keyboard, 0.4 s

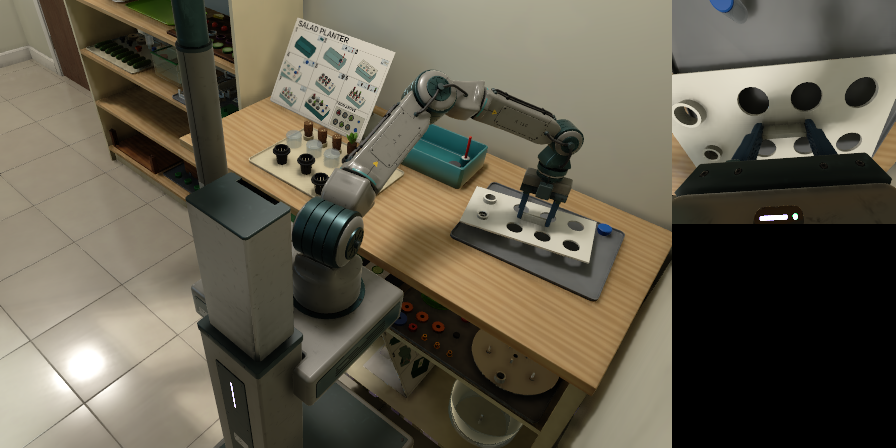R 543 841 1017, -6 99 -12, 89 0 -45, 60. Base. Camera 906, 2 66 75, 100 -4 0

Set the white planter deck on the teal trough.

> a28 r28 w44 q17 x10
